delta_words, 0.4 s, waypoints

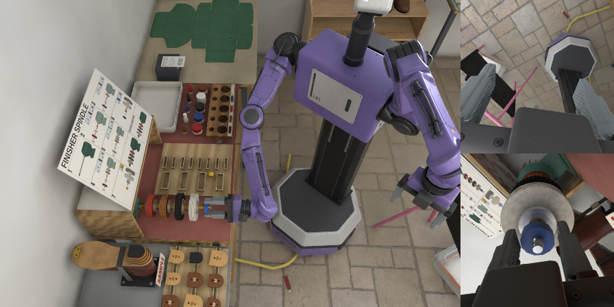R -128 1250 637, -100 0 5, -3 86 -51, 46. L 420 854 422, 0 100 0, -73 0 69, 94. Camera 1347, -3 82 57, 100 4 0

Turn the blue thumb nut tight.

R right 0 tipaway 43 tipright 2 close 18 L right 0
